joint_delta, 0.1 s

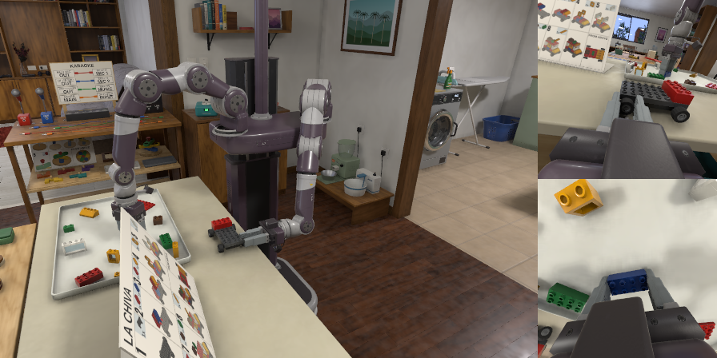R joints 80 56 26 84 0 15 -31, 129 -580 23, 0 0 -100, -75 -66 0, 63. L joints -40 94 49 19 -53 -79 15, 326 -258 22, -1 -100 1, -100 1 -1, 27. Torso joints 779. Base. Camera 1192 -638 662, -80 43 -41, 47 88 1

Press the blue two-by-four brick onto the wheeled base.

R495443502543499512503490 L500501498500500502500473 B500500500
